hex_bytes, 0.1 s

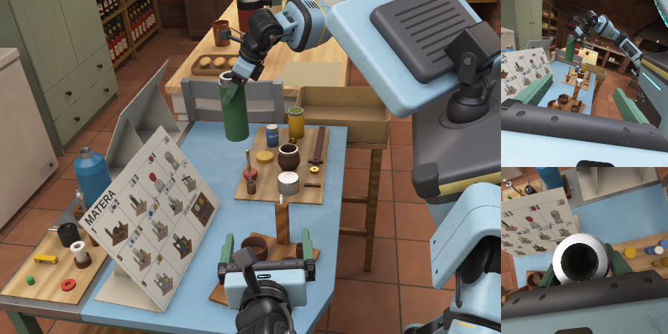R -95 554 1153, -49 86 13, 23 -1 97, 67. L -13 525 553, 5 7 100, 100 -5 -4, 110. Base. Camera 909, -4 57 82, 100 8 0

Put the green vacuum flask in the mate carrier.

7B16D483E85E7FA7687DA800800800800800800000800800800
